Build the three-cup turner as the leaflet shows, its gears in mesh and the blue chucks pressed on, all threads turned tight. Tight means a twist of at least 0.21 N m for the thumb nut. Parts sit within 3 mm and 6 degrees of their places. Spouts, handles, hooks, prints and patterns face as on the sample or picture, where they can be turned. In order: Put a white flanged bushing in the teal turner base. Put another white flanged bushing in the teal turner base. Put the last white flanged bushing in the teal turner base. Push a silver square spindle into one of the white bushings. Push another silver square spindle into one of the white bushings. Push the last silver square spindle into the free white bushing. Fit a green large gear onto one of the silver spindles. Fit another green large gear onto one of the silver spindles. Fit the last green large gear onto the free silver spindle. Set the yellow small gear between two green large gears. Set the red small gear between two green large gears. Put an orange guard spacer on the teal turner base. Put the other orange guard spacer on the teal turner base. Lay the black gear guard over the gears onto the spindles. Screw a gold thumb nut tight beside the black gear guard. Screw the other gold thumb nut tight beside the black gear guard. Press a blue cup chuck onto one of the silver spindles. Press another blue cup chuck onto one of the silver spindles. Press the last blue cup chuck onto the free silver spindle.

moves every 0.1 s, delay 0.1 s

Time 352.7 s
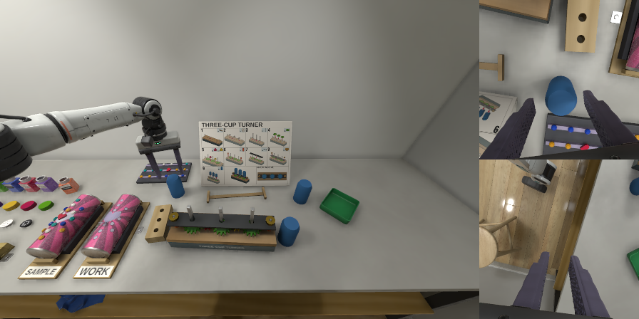C538 R595564264500600500488500599030e636531212 L431611368500600499406500466072e401536301 E510538

hold
L500501500
hold
L500501500
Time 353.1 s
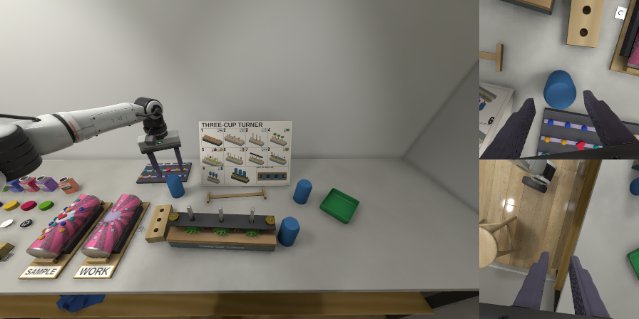C538 R595564264500600500488500599030e636531212 L430612371500600500407500463072e402537302 E510538

L500505500
L500511500
L500520500
L500527500
